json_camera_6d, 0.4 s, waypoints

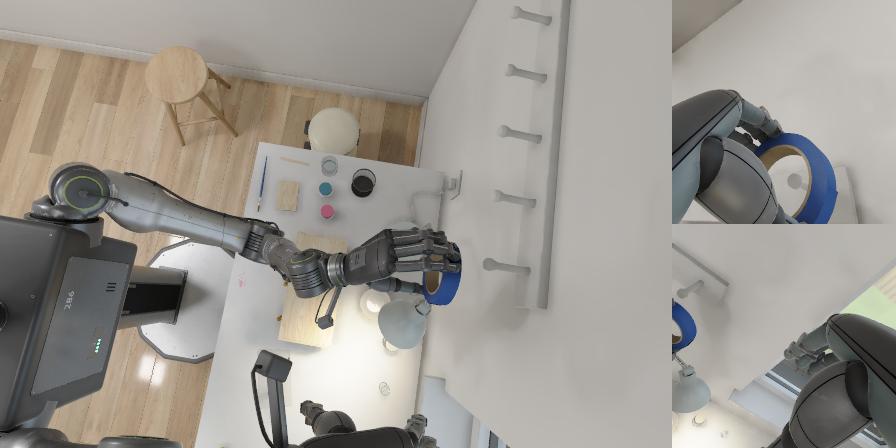R 34 236 476, -1 17 99, 99 17 -2, 114, tips 18 -13 147, 25 124 148, 5 125 149, -15 125 145, -33 123 122. L 177 94 698, 98 18 10, -18 52 83, 100, tips 18 4 148, 25 -112 150, 5 -116 149, -15 -112 145, -33 -112 127. Camera 1422, 1 -17 -99
{"right": {"position": [0.034, 0.236, 0.476], "rotation": [0.167, -0.971, 0.169, 0.986, 0.167, -0.018], "gripper": 0.114, "thumb": [0.018, -0.013, 0.147], "index": [0.025, 0.124, 0.148], "middle": [0.005, 0.125, 0.149], "ring": [-0.015, 0.125, 0.145], "little": [-0.033, 0.123, 0.122]}, "left": {"position": [0.177, 0.094, 0.698], "rotation": [-0.095, 0.834, -0.543, -0.183, 0.521, 0.833], "gripper": 0.100, "thumb": [0.018, 0.004, 0.148], "index": [0.025, -0.112, 0.150], "middle": [0.005, -0.116, 0.149], "ring": [-0.015, -0.112, 0.145], "little": [-0.033, -0.112, 0.127]}}

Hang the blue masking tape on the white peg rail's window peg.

{"right": {"position": [0.035, 0.235, 0.477], "rotation": [0.168, -0.971, 0.169, 0.986, 0.167, -0.019], "gripper": 0.114, "thumb": [0.018, -0.013, 0.147], "index": [0.025, 0.124, 0.148], "middle": [0.005, 0.125, 0.149], "ring": [-0.015, 0.125, 0.145], "little": [-0.033, 0.123, 0.122]}, "left": {"position": [0.251, 0.075, 0.692], "rotation": [-0.096, 0.834, -0.544, -0.183, 0.522, 0.833], "gripper": 0.085, "thumb": [0.019, -0.041, 0.147], "index": [0.023, -0.086, 0.150], "middle": [0.006, -0.101, 0.149], "ring": [-0.014, -0.104, 0.146], "little": [-0.033, -0.114, 0.127]}}
